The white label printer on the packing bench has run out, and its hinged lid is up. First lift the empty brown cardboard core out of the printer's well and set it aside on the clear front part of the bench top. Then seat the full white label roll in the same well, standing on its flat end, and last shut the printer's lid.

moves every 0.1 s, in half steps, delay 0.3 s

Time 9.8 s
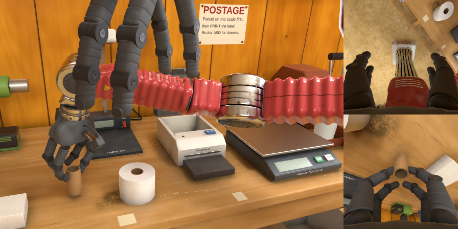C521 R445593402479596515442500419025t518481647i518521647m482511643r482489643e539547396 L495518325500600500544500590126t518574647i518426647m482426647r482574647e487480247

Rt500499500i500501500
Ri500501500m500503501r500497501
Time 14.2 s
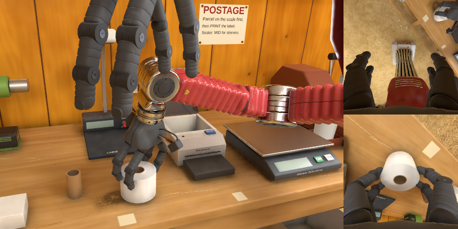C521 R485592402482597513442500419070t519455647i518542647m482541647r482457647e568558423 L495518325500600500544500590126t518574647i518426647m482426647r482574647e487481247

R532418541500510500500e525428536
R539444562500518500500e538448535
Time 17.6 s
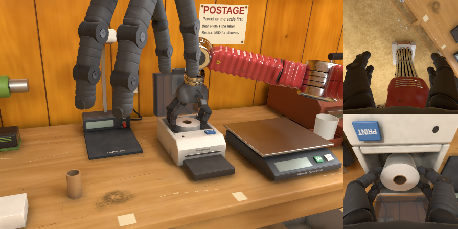C521 R517591469493597521405500467073t519454647i518543647m482542647r482455647e600546440 L495518325500600500544500590126t518574647i518426647m482426647r482574647e487480247

R501494499i500503500r500498500
R501476499t500499500i500502500m500502500r500498500
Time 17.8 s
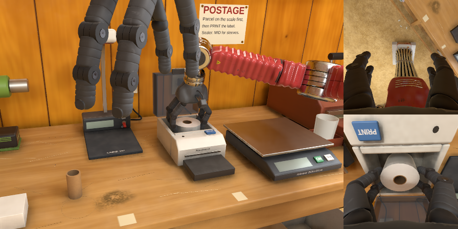C521 R517591469493597521406500467074t519454647i518543647m482543647r482454647e600546440 L495518325500600500544500590126t518574647i518426647m482426647r482574647e487480247

R501452501
R501428501506500503500t500497500i500506500m500507500r500495500
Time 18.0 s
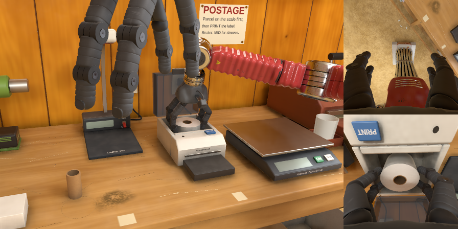C521 R517591469493597521406500467076t519452647i518544647m482544647r482453647e600546440 L495518325500600500544500590126t518574647i518426647m482426647r482574647e487480247

R500410503513500505500
R500398503518500505500
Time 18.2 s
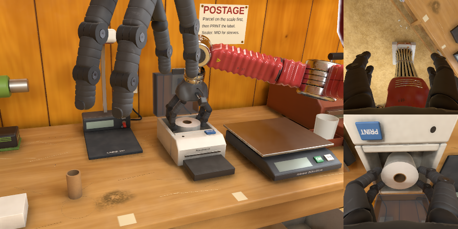C521 R517588469493597521406500467078t519451647i518546647m482545647r482453647e600545440 L495518325500600500544500590126t518574647i518426647m482426647r482574647e487480247

R498394504521500508500i500503500
R497394511524500508500e500464503
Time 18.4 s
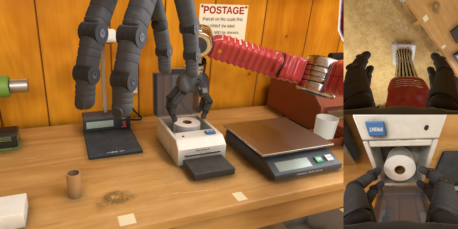C521 R517580470491597524406500467082t519450647i518548647m482548647r482450647e600543440 L495518325500600500544500590126t518574647i518426647m482426647r482574647e487480247

R495398521524500508500e494460503
R486416543520500506500
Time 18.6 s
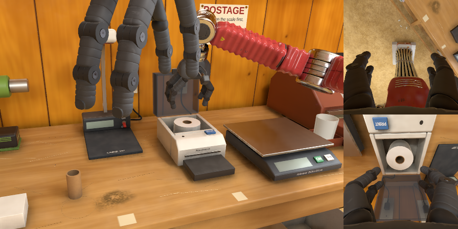C521 R516569470489594531406500467086t519449647i518551647m482551647r482448647e600540441 L495518325500600500544500590126t518574647i518426647m482426647r482574647e487480247

R478436567515500505500
R470462585
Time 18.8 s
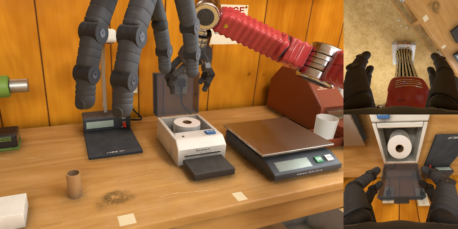C521 R516558472486591539406500467087t519448647i518552647m482552647r482448647e599536441 L495518325500600500544500590126t518574647i518426647m482426647r482574647e487480247

R469484594
R470498591
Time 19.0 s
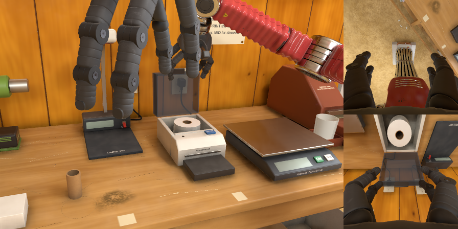C521 R514549478484588545406500467087t519448647i518552647m482552647r482448647e598532441 L495518325500600500544500590126t518574647i518426647m482426647r482574647e487481247

R470502585
R476518574
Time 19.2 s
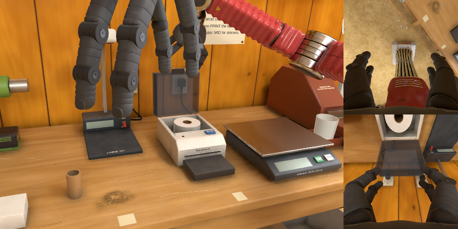C521 R510546488484587546406500467088t519448647i518552647m482552647r482448647e593529440 L495518325500600500544500590126t518574647i518426647m482426647r482574647e487480247

R482542560
R488554543
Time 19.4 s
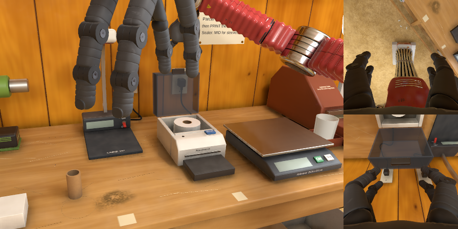C521 R507546498484587546406500467088t519448647i518552647m482552647r482448647e586527438 L495518325500600500544500590126t518574647i518426647m482426647r482574647e487480247

R493550522
R497532508
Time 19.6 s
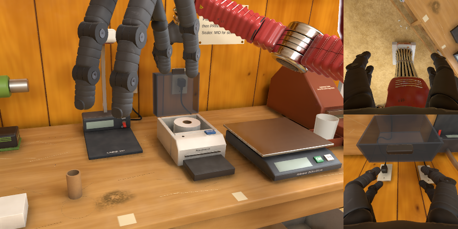C521 R504549505484587546406500467088t519448647i518552647m482552647r482448647e579524435 L495518325500600500544500590126t518574647i518426647m482426647r482574647e487480247

R501512501
hold
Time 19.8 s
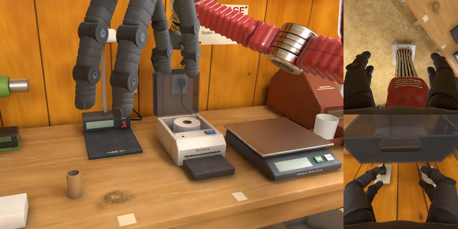C521 R503555509484587546406500467088t519448647i518552647m482552647r482448647e575525433 L495518325500600500544500590126t518574647i518426647m482426647r482574647e487480247

R501498499
hold
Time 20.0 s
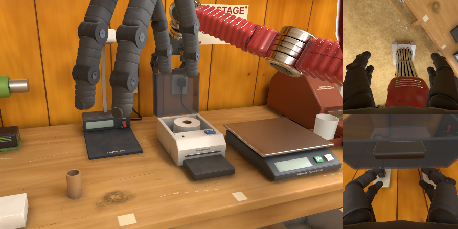C521 R503558510484587547406500467088t519448647i518552647m482552647r482448647e575527433 L495518325500600500544500590126t518574647i518426647m482426647r482574647e487481247

R505496490
R511490474
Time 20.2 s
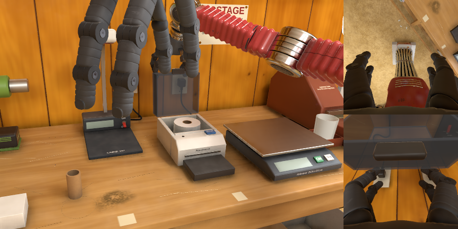C521 R503558510484587547406500467088t519448647i518552647m482552647r482448647e575527433 L495518325500600500544500590126t518574647i518426647m482426647r482574647e487480247

R517486462
R517484457
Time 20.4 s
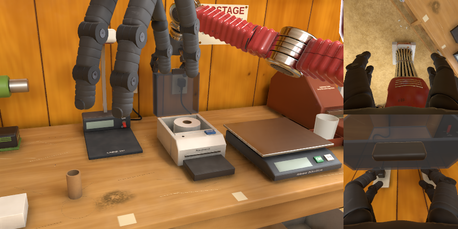C521 R503559509484587547406500467088t519448647i518552647m482552647r482448647e575527433 L495518325500600500544500590126t518574647i518426647m482426647r482574647e487480247

R519486450
R521484443
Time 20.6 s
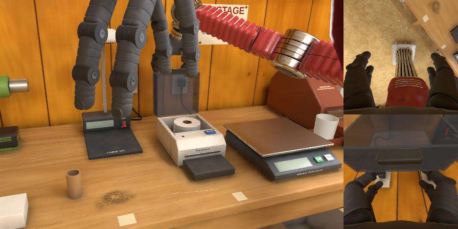C521 R504557506484587547406500467088t519448647i518552647m482552647r482448647e579528435 L495518325500600500544500590126t518574647i518426647m482426647r482574647e487480247

R524486437t499499500
R525490430
